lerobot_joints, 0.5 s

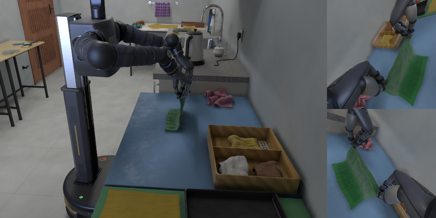R joints 106 61 -111 122 72 -52 39, 486 -193 192, -5 -3 -100, 87 50 -6, 0, tips 15 41 125, 18 49 125, 3 51 126, -12 47 121, -28 49 109. L joints 68 28 -68 115 51 -86 48, 488 12 192, -5 3 -100, -86 51 6, 0, tips 13 -37 125, 19 -52 126, 4 -51 126, -13 -47 122, -28 -49 109. Torso joints 686. Base. Camera 558 -1333 670, -11 89 -43, 99 14 2
{"right_j1.pos": 105.6, "right_j2.pos": 61.2, "right_j3.pos": -111.1, "right_j4.pos": 122.4, "right_j5.pos": 71.9, "right_j6.pos": -51.7, "right_j7.pos": 38.6, "right_grip.pos": 0, "right_thumb_x.pos": 14.6, "right_thumb_y.pos": 40.8, "right_thumb_z.pos": 125.0, "right_index_x.pos": 17.8, "right_index_y.pos": 49.4, "right_index_z.pos": 125.1, "right_middle_x.pos": 2.8, "right_middle_y.pos": 50.9, "right_middle_z.pos": 126.2, "right_ring_x.pos": -12.2, "right_ring_y.pos": 46.8, "right_ring_z.pos": 121.4, "right_little_x.pos": -27.9, "right_little_y.pos": 49.2, "right_little_z.pos": 109.3, "left_j1.pos": 68.1, "left_j2.pos": 27.8, "left_j3.pos": -67.8, "left_j4.pos": 115.1, "left_j5.pos": 51.1, "left_j6.pos": -85.7, "left_j7.pos": 47.6, "left_grip.pos": 0, "left_thumb_x.pos": 13.4, "left_thumb_y.pos": -37.5, "left_thumb_z.pos": 125.2, "left_index_x.pos": 18.7, "left_index_y.pos": -52.4, "left_index_z.pos": 126.1, "left_middle_x.pos": 3.7, "left_middle_y.pos": -51.1, "left_middle_z.pos": 126.0, "left_ring_x.pos": -12.6, "left_ring_y.pos": -47.1, "left_ring_z.pos": 121.9, "left_little_x.pos": -27.7, "left_little_y.pos": -49.2, "left_little_z.pos": 109.4, "t1.pos": 685.8, "forward.pos": 0.0, "left.pos": 0.0, "turn_left.pos": 0.0}

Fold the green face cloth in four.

{"right_j1.pos": 100.3, "right_j2.pos": 58.3, "right_j3.pos": -113.2, "right_j4.pos": 116.0, "right_j5.pos": 65.6, "right_j6.pos": -43.8, "right_j7.pos": 39.3, "right_grip.pos": 0, "right_thumb_x.pos": 17.4, "right_thumb_y.pos": 65.0, "right_thumb_z.pos": 114.7, "right_index_x.pos": 20.1, "right_index_y.pos": 36.7, "right_index_z.pos": 120.1, "right_middle_x.pos": 4.7, "right_middle_y.pos": 42.8, "right_middle_z.pos": 122.9, "right_ring_x.pos": -12.2, "right_ring_y.pos": 46.8, "right_ring_z.pos": 121.4, "right_little_x.pos": -27.9, "right_little_y.pos": 49.2, "right_little_z.pos": 109.3, "left_j1.pos": 64.2, "left_j2.pos": 28.2, "left_j3.pos": -69.6, "left_j4.pos": 109.3, "left_j5.pos": 45.7, "left_j6.pos": -77.3, "left_j7.pos": 43.6, "left_grip.pos": 0, "left_thumb_x.pos": 17.4, "left_thumb_y.pos": -63.7, "left_thumb_z.pos": 114.6, "left_index_x.pos": 19.3, "left_index_y.pos": -37.0, "left_index_z.pos": 120.2, "left_middle_x.pos": 4.5, "left_middle_y.pos": -43.8, "left_middle_z.pos": 122.4, "left_ring_x.pos": -12.6, "left_ring_y.pos": -47.0, "left_ring_z.pos": 121.9, "left_little_x.pos": -27.6, "left_little_y.pos": -49.5, "left_little_z.pos": 109.4, "t1.pos": 686.7, "forward.pos": 0.0, "left.pos": 0.0, "turn_left.pos": 0.0}
